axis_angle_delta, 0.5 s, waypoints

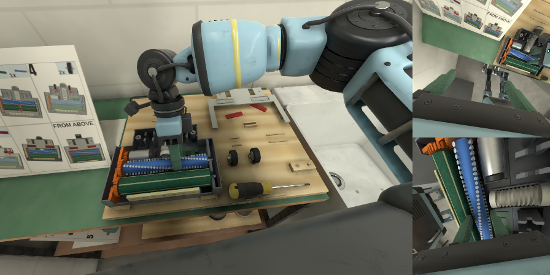R 416 11 60, -41 3 -91, 91 -9 -41, 40. L 357 278 311, 0 0 -100, 0 -100 0, 110. Base. Head -12 52. Camera 199 -16 412, 60 -13 -79, -21 -98 0

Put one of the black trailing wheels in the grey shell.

right position: 0.8 -0.9 4.4; rotation: 0.20 -0.24 0.95 4.5
left position: 0.0 0.0 0.0
base: 0.0 0.0 0.0
